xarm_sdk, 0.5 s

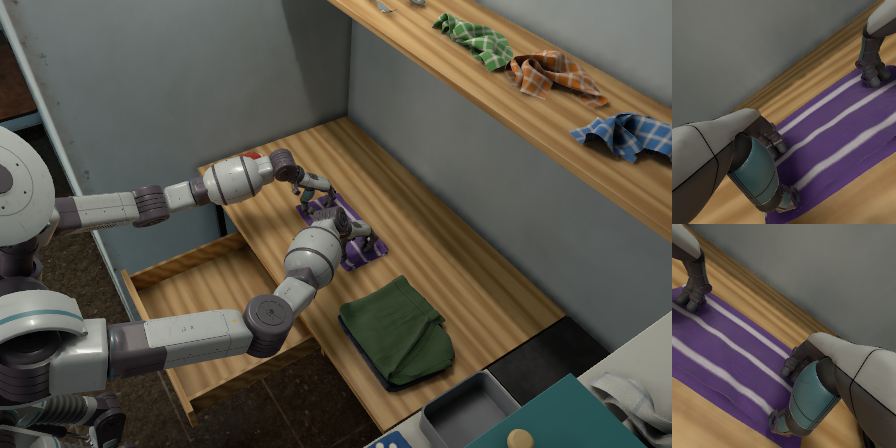R 977 9 842, 0 0 -100, 100 4 0, 62, tips 21 17 153, 30 99 154, 6 99 154. L 981 252 842, 0 1 -100, -100 9 0, 62, tips 21 -17 153, 30 -99 154, 6 -99 154. Base. Camera 235 -977 2212, 39 58 -71, 84 -54 2
right.set_servo_cartesian([976.6, 9.2, 841.8, 180.0, 0.0, 92.5])
right.set_gripper_position(440)
right.move_thumb(21.5, 16.8, 153.2)
right.move_index(29.9, 98.9, 154.4)
right.move_middle(5.6, 98.7, 154.3)
left.set_servo_cartesian([980.9, 252.0, 842.4, 179.9, 0.4, -94.9])
left.set_gripper_position(442)
left.move_thumb(21.3, -16.8, 153.3)
left.move_index(29.7, -99.2, 154.3)
left.move_middle(5.7, -99.0, 154.4)
base.move(0.0, 0.0, 0.0)

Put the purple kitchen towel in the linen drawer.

right.set_servo_cartesian([976.5, 9.1, 836.7, 180.1, 0.0, 92.5])
right.set_gripper_position(443)
right.move_index(29.8, 98.2, 154.4)
right.move_middle(5.6, 99.7, 154.3)
left.set_servo_cartesian([981.9, 252.1, 835.1, 179.9, 0.4, -94.9])
left.move_thumb(21.6, -17.2, 153.3)
left.move_index(29.6, -98.7, 154.3)
left.move_middle(5.7, -99.9, 154.3)
base.move(0.1, 0.0, 0.0)
